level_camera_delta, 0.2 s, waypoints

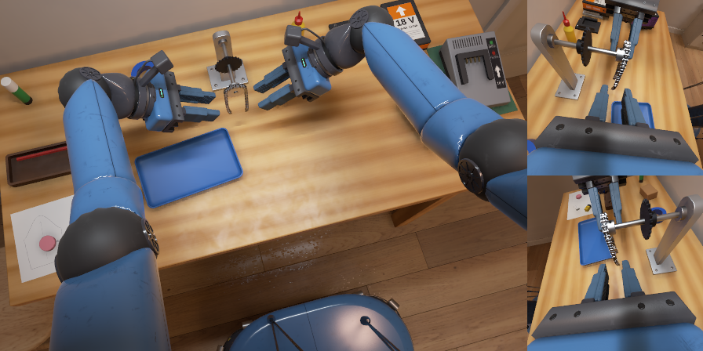R -2 742 383, -76 62 -19, -25 0 97, 26. L -107 738 359, 76 62 19, 25 0 -97, 26. Camera 851, -1 96 29, 100 1 0

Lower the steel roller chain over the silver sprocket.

R530480508500500499500 L469482491500500501500
